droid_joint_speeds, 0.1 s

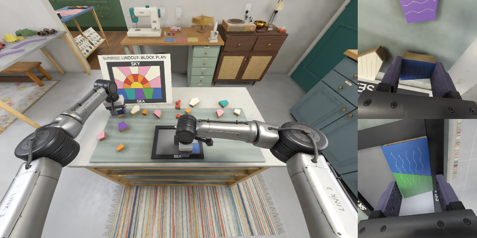R joints 84 21 -95 102 83 -84 -9, 481 -28 785, 0 0 -100, -100 0 0, 61. L joints 82 27 -83 37 83 -86 20, 711 350 789, 0 0 -100, -18 98 0, 52. Torso joints 255. Base. Head 0 52. Camera 235 0 1318, 62 0 -78, 0 -100 0

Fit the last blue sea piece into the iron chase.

[0.00, 0.00, 0.00, 0.00, 0.00, 0.00, 0.01, 0.29, 0.18, 0.04, -0.35, 0.06, 0.31, 0.03, 0.03, 0.51, -0.001, 0.000, 0.000, 0.00, 0.00, 0.00]
